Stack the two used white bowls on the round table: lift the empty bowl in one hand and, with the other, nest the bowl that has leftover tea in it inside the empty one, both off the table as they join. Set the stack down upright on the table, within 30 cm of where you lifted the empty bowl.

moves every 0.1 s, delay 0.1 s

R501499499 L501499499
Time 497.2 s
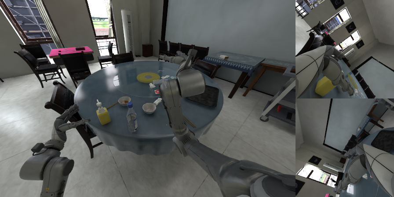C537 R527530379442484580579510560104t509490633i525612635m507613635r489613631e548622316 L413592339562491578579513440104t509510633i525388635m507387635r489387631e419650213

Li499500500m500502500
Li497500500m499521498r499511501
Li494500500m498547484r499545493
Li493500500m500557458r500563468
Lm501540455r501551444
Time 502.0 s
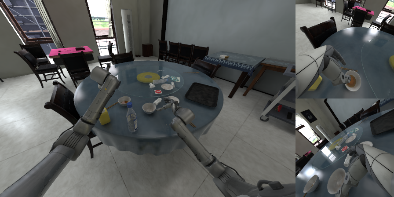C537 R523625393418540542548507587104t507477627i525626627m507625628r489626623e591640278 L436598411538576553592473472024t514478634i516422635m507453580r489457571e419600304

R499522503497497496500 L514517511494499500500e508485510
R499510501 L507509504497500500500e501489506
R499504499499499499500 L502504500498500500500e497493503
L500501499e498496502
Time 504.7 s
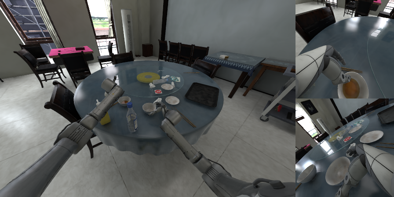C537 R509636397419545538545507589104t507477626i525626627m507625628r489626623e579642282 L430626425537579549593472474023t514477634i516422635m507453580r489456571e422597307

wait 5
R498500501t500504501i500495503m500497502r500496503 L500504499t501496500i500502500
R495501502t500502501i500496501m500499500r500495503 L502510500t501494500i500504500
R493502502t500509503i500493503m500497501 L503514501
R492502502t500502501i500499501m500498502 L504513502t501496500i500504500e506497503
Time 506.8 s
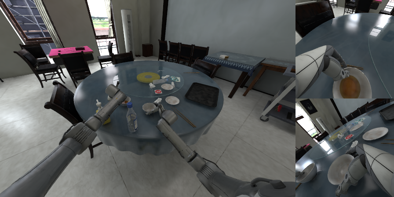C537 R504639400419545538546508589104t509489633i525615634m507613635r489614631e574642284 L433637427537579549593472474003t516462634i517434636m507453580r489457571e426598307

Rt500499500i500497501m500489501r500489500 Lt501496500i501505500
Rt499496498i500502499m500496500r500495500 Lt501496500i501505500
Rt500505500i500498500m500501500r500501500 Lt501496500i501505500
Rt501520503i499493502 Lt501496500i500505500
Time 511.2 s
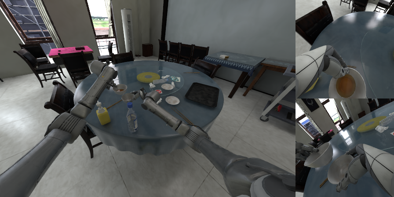C537 R462620410410544499503508600100t509493634i525613635m506605636r489602631e563618319 L437600420551576540586458471000t517456634i518443635m507451567r489454560e420587310

Rt498521503i498482504 L534516489498500504500t503471486
Rt498521503 L523523491499500502500t503471486
Rt498521503 L513525494t503471486
Rt498521503 L506521496500500500500t503471486
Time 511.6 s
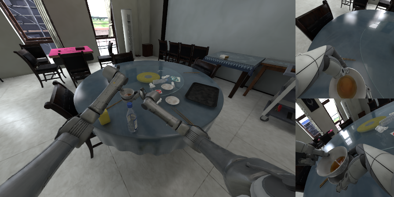C537 R462620410410544499503508600100t509493634i525613635m506605636r489602631e562618319 L447609417547579539588461472000t517456634i518443635m507451567r489454560e425593309

Rt498521503 L502516497t503471486
Rt498521503 L501509498t501485494i502514494
Rt498521503 Lt500501500i500501500
Rt498521503 Li500499500
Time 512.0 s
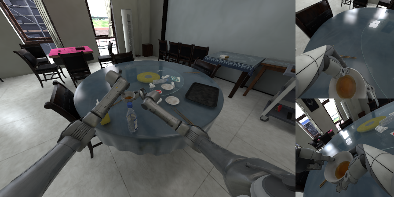C537 R462620410410544499503508600100t509493634i525612635m506605636r489602631e563619319 L448614416547579539588461472000t517457634i518442635m507451567r489454560e426595308

Rt498521503
Rt498521503 Lt500501500i500500499
Rt498521503
Rt498521503 Lt499505500i500496500m500500501r500500501
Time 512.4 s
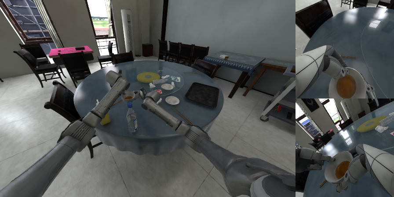C537 R462620410410544499503508600100t509493634i525612635m506605636r489602631e563619319 L448614416547579539588461472000t517459634i518440635m507451567r489454560e426595308

Rt497520503 Lt499507500i499492500m500500502r500502505
Rt497520503 Li499492500m500502507r501503507
Rt497520503 Li499496500m500501505r501502507
Rt497521503 Lm500501507r500501506
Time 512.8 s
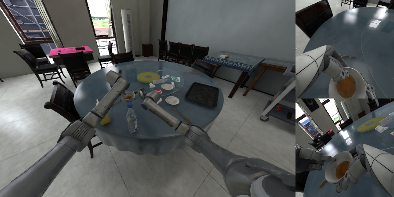C537 R462620410410544499503508600100t509493634i525612635m506605636r489602631e563619319 L448614416547579539588461472006t516465634i517432635m507453573r490457567e426595308

Rt497521503 Li500501500m500500506
Rt497521503 Lm500500505
Rt497521503 Lr500500501
Rt497521503 Lm500500502
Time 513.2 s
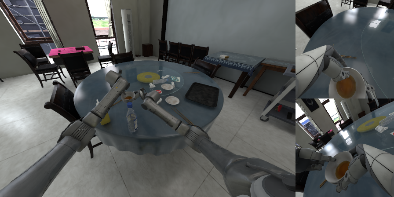C537 R462620410410544499503508600100t509493634i525612635m506605636r489602631e563619319 L448614416547579539588461472006t516465634i517433635m507453579r489457571e426595308

Rt497521503
Rt497521503
Rt497521503
Rt497521503
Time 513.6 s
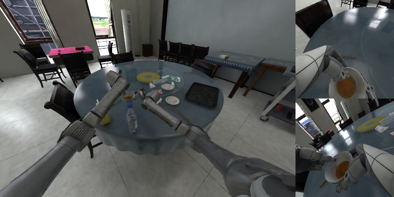C537 R462620410410544499503508600100t509493634i525612635m506605636r489602631e563619319 L448614416547579539588461472006t516465634i517433635m507453581r489457571e426595308

Rt497521503m502492500 L499499499
Rt497521503
Rt497521503
Rt497521503
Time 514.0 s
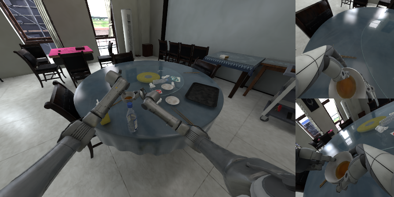C537 R462620410410544499503508600100t509493634i525612635m507605636r489602631e563618319 L448614416547579539588461472006t516465634i517433635m507453581r489457571e426595308

Rt497520503
R500499499t497520503 L499497498t500502500i500498500
R500507499t497521503 L498491497t499506500i499495500e495494502
R500517498t497521503 L496482495t498509500i499492500e488488503
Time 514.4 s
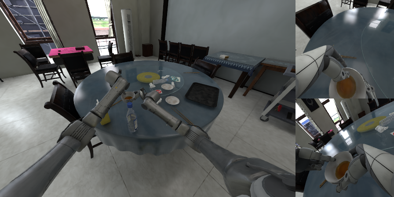C537 R462621410410544499503508600100t509493634i525612635m507605636r489602631e562619319 L447613416547579539588461472009t516468634i517431635m507453581r489457571e425595308

R500527498t497521503 L492472492t498510500i499490500e482485503
R500532498501501500500t497520503 L488466489t498510500i500489500e483485503
R500530498t497520503 L485465486t498510500i500489500e484488501
R500523498t497520503 L484467485t498511500i500489500
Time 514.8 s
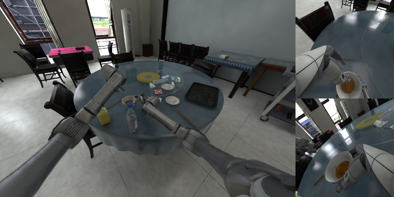C537 R462634410410544500504508600100t509493634i525612635m507605636r489602631e561623315 L443601412547579539588461472029t513480634i516418635m507453581r489457571e417590308

R501514499t497521503 L487474488t499510500i500491500
R500508499t498515502i498487503m501494500 L491483492
R500503499t499505501i499496501m500498500 L495491495
Rt500499500i500501500m500501500
